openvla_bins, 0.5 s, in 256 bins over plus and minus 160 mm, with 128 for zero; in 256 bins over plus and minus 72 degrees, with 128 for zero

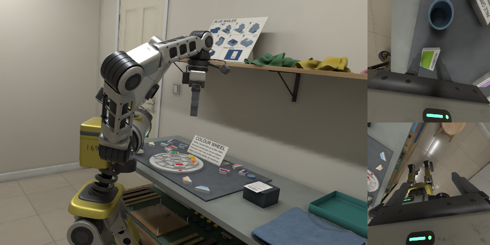R 32 -43 942, -9 97 20, -3 20 -98, 110. L -279 163 1820, -10 97 20, 70 -8 71, 37. Base. Camera 598, 9 -97 -20

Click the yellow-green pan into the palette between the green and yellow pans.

128 128 128 128 128 128 255 192 107 122 129 116 126 62 128 128 128
